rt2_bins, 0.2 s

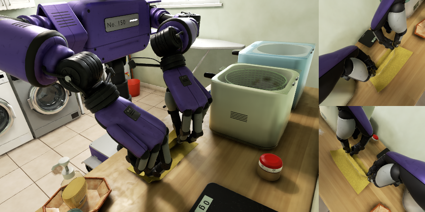R 779 -554 50, -11 0 -99, 93 35 -11, 0, tips 27 84 214, 42 102 219, 11 102 217, -18 76 98, -39 73 89. L 780 -362 51, -10 1 -99, -93 35 10, 0, tips 26 -82 214, 41 -100 219, 10 -102 218, -18 -75 98, -39 -74 89. Camera 1150 -890 515, -58 67 -47, 78 62 -7

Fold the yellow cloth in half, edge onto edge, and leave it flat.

0 136 128 117 128 128 128 255 128 128 128 128 128 128 128 128 128 128 128 128 128 128 128 135 128 117 128 128 128 255 128 128 128 128 128 128 128 128 128 128 128 128 128 128 128
